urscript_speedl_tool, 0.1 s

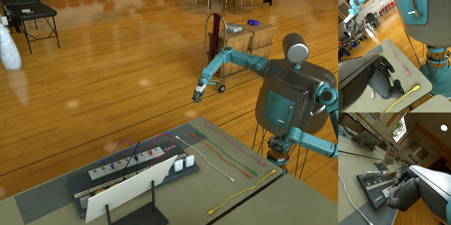R 180 952 1636, -20 93 -32, -51 -38 -77, 9, tips 17 30 107, 18 64 108, 7 43 74. L 608 1071 1298, 16 98 8, 59 -3 -81, 15, tips 17 -26 106, 18 -68 108, 6 -43 74. Base. Camera 1244, 0 53 85, 100 0 0

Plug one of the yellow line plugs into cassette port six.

speedl(in_tool([0.000, 0.000, 0.000, 0.00, 0.00, 0.00]), a=5) # right
rq_move(231) # right
set_thumb([0.000, 0.000, 0.000]) # right
set_index([0.000, 0.000, 0.000]) # right
set_middle([0.000, 0.000, 0.000]) # right
speedl(in_tool([-0.025, -0.006, 0.235, 0.00, 0.00, 0.00]), a=5) # left
rq_move(215) # left
set_thumb([0.000, 0.000, 0.000]) # left
set_index([0.000, 0.000, 0.000]) # left
set_middle([0.000, 0.000, 0.000]) # left
set_base([0.000, 0.000, 0.00])
